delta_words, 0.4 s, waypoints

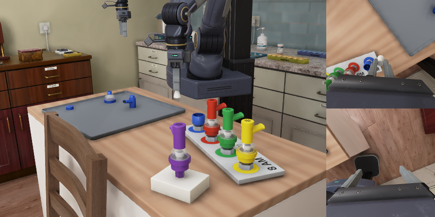R -216 184 1922, 0 100 0, -25 0 97, 110. L 36 277 1113, 0 100 0, 11 0 99, 18. Base. Camera 421, -1 30 95, 100 3 0

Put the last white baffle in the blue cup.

R right 0 L right 58 down 18 near 55 tipaway 0 close 3 B500500500
